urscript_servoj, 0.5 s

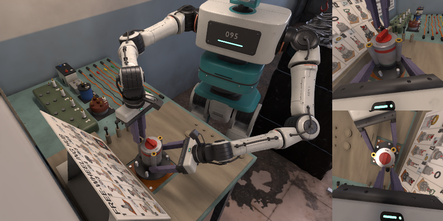R joints 84 20 -74 64 79 -100 139, 577 -139 993, 0 1 -100, 99 -11 -1, 20. L joints 48 22 -63 76 93 -40 130, 559 -75 890, 23 -83 -50, -96 -27 0, 95. Torso joints 408. Base. Camera 964 210 1602, -62 -38 -68, -53 85 1
servoj([1.4606, 0.3439, -1.2938, 1.1232, 1.3793, -1.7381, 2.4257]) # right
rq_move(215) # right
servoj([0.8436, 0.3828, -1.0962, 1.3196, 1.6178, -0.6905, 2.2682]) # left
rq_move(66) # left
set_torso([0.408])
set_base([0.000, 0.000, 0.0000])

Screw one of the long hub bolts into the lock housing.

servoj([1.4921, 0.3418, -1.3294, 1.1128, 1.4149, -1.7335, 1.5077]) # right
servoj([0.8425, 0.3841, -1.0974, 1.3225, 1.6138, -0.6865, 2.2725]) # left
rq_move(84) # left
set_base([0.000, 0.000, 0.0001])
